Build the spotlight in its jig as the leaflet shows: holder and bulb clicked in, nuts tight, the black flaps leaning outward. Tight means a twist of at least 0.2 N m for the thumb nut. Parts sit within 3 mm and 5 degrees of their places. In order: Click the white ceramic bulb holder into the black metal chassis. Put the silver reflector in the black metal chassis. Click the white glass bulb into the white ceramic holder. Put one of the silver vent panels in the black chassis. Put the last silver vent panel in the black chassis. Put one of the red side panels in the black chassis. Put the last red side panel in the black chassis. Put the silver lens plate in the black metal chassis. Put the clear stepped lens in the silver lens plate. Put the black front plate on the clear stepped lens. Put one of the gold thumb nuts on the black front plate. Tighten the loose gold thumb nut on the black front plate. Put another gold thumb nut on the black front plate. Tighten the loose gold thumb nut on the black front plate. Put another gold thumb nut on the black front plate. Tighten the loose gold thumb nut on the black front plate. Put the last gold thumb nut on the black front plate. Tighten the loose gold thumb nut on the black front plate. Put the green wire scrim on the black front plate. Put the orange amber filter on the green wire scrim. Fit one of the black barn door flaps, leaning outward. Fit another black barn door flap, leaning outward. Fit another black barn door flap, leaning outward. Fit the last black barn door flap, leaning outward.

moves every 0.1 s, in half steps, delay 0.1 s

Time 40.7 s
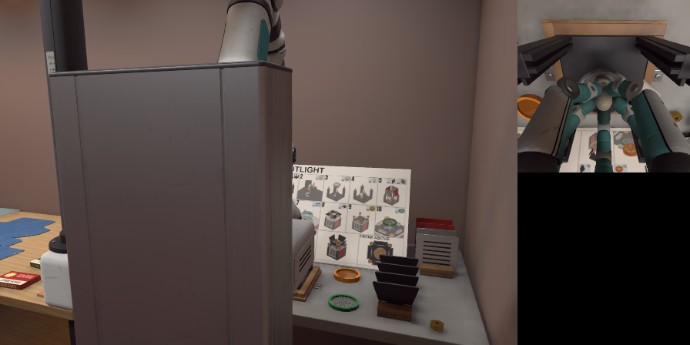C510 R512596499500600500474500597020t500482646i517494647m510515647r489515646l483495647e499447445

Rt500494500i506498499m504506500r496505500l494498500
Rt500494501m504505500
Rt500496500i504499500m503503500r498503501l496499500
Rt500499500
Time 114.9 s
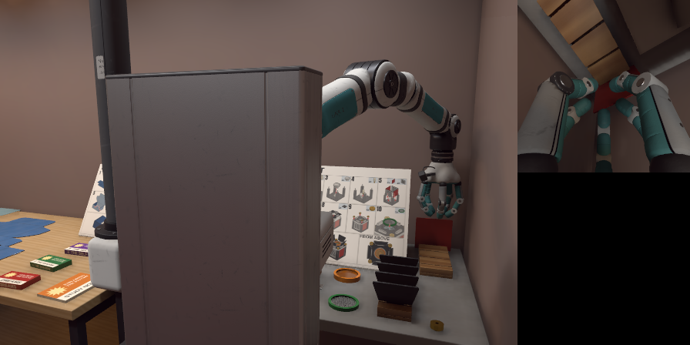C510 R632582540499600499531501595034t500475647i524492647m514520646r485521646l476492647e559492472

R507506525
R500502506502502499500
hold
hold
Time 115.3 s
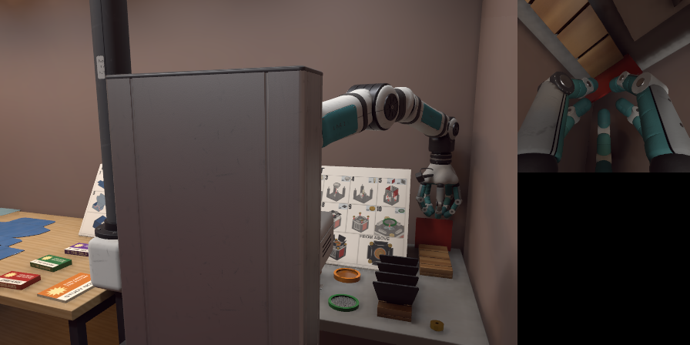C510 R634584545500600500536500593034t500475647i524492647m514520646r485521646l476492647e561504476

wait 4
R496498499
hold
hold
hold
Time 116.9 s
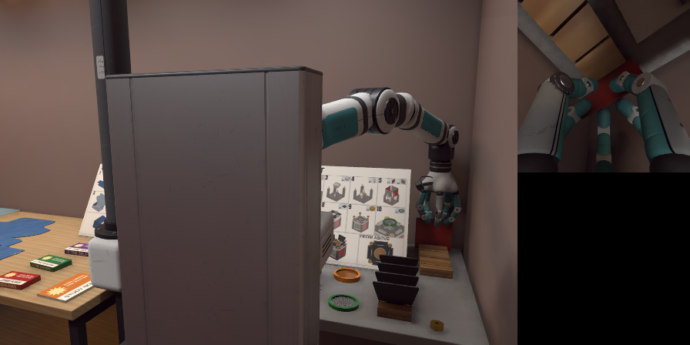C510 R634590545500600500536500593034t500475647i524492647m515520646r485521646l476492647e561506476

R499504498
R498500499
hold
hold
Rt500503500i498501500m499499500r501499500l502501500
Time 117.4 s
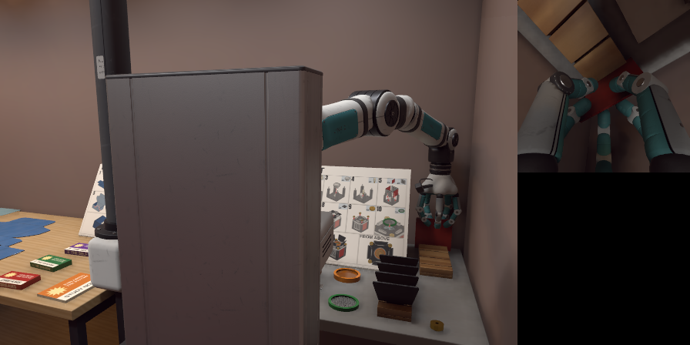C510 R634592545500600500536500593034t500475647i524492647m514520646r485521646l476492647e562507476

Rt500506500i495502500m497496500r503496500l505502500
Rl505502500
Rt500506500i495502500m497496500r503496500l506502500
Rt500506500i495502500m497496500r503496500l506502500
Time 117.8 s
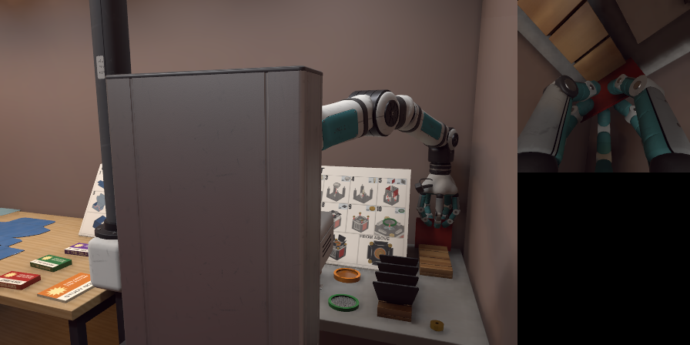C510 R634592545500600500536500593025t500480647i520493647m512517647r488517647l480494647e562507476

Rt500506500i495502500m497496500r503496500l506502500
Rt500506500i494502500m497496500r503496500l506502500
Rt500506500i494502500m497496500r503496500l506502500
Rt500506499i494502499m497495500r503496500l507502499
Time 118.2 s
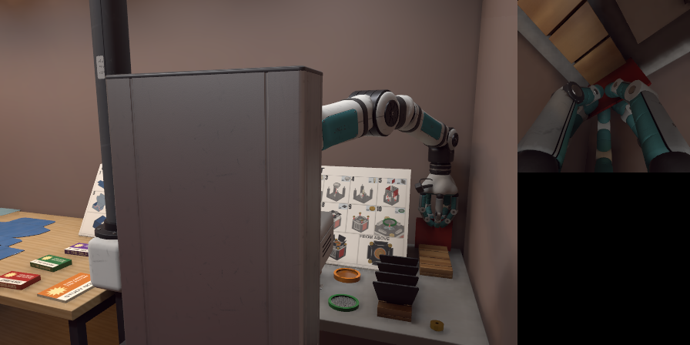C510 R634592545500600500536500593013t500488647i514495648m509513647r491513647l487496648e562507476

Rt500506499i493502499m500500499r500499499l507502498
Rt500506499i493502499l509503501
Ri492503501r500500499
Rt500503498i491503500m499497499r501497499l509503499
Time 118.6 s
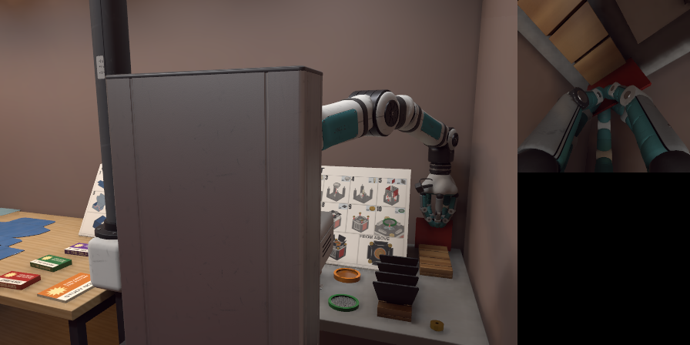C510 R634592545500600500536500593011t500491648i511497649m509514647r491514647l489497651e562507476

Rt500506496i492502494m496493497r504494497l509502492
Rt500506496
Rr503494497l508502492
hold
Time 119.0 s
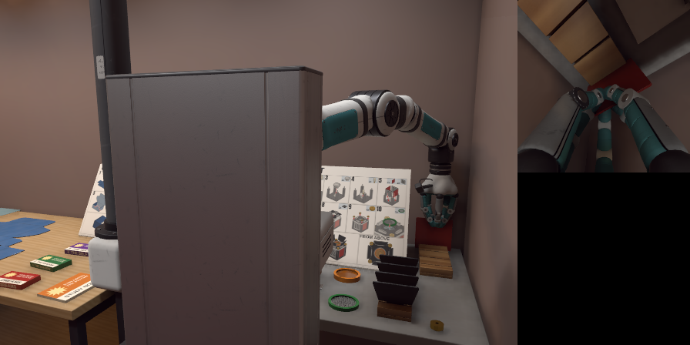C510 R634592545500600500536500593009t500492647i510498649m508513647r492513647l490498649e562507476

R499494498t500504498i493502496l508502495
R498478499i494502496
R497462495l508502495
R491454482l507503495
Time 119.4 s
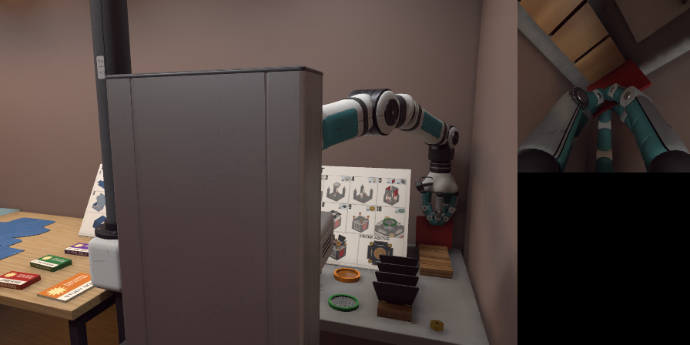C510 R634589545500600500536500593009t500492647i511498648m508513647r492513647l490498649e562506476

R486454464
R479444444t500503497
R473430429i494502496l507503496
R468418419
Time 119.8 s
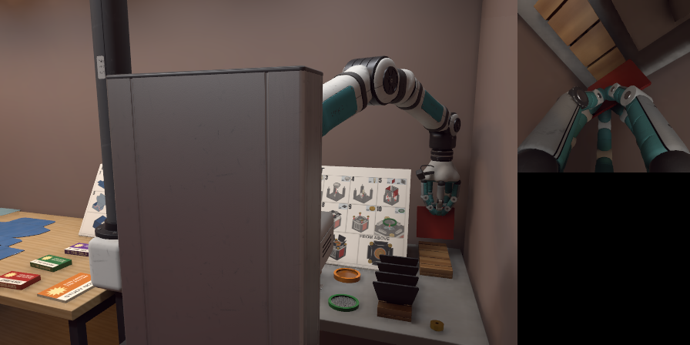C510 R630577534500600500536500593009t500492646i511497648m508513647r492513647l490498648e557483469

R465416414
R462414413500498500500i495503497l506503496
R462414411
R458416412498496501500
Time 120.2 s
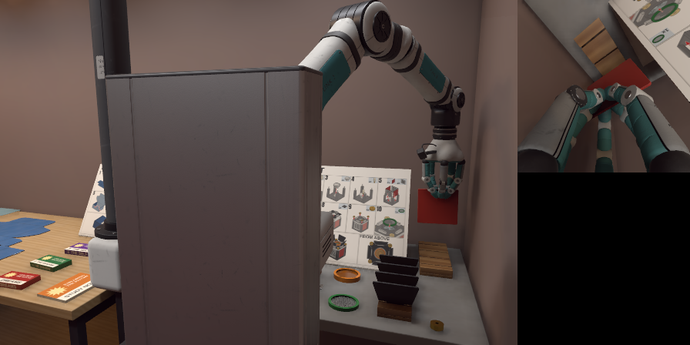C510 R622559516501600501535499594009t500492646i511498647m508513647r492513647l490498648e547461455

R456418412499494502500
R448422414499492502500
R442426414498488501500t500503498i496503497
R432432415498482501500
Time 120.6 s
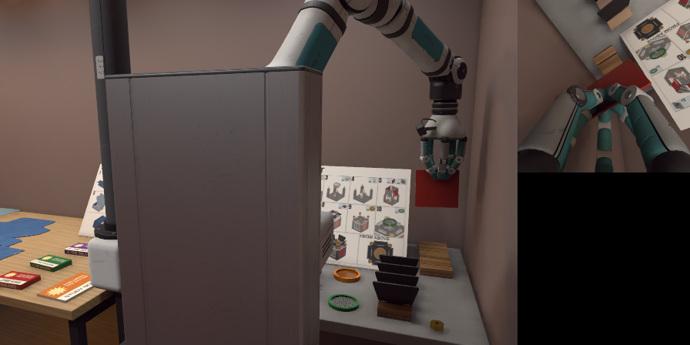C510 R613545500501600501530499595009t500492646i511498647m508513647r492513647l489498648e537449445

R423442419498478501500
R407460430499470502500l505504496
R393480442499462502500
R386504460498454501500l505504497
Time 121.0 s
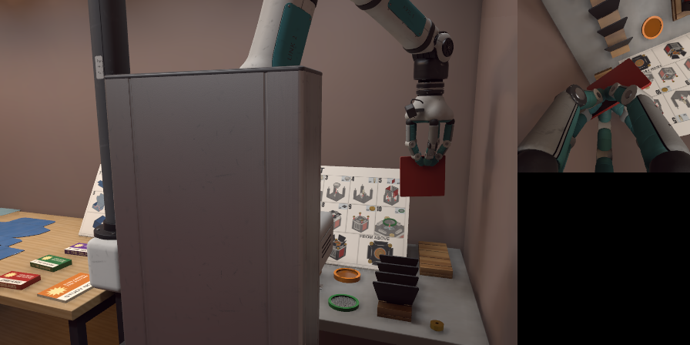C510 R592535483501600501508499600009t500492645i511498647m508513647r492513647l489498647e514437427

R383522480498450501500
R382534498499448502500
R381536513499450502500t500502499l505504497
R383534521499452502500
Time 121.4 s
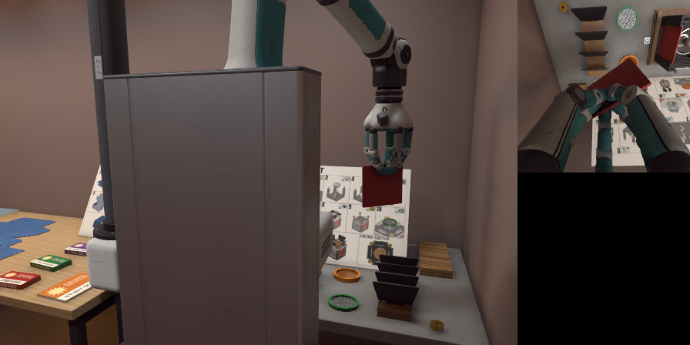C510 R567541482501600500471500596009t500492645i511498647m508513647r492513647l489498648e500435418

R383532525499452502500i497504498
R384534531501452502500
R385534535501454502500
R388532538501456502500l504504497
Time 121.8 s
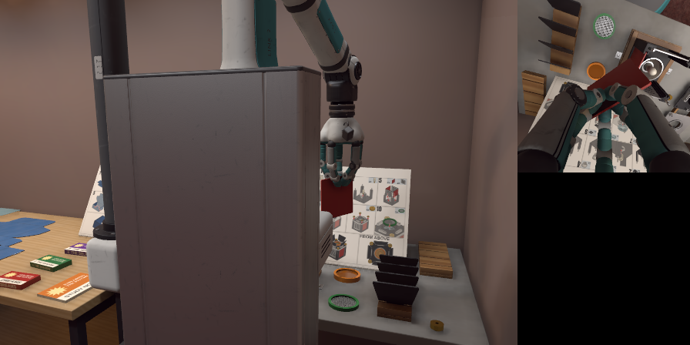C510 R545548487501600500444501583009t500492645i511498647m508513647r492513647l489498648e496435413

R389530542501456502500t500502498
R388530544501456502500
R388530546501458502500
R394530545501460504500
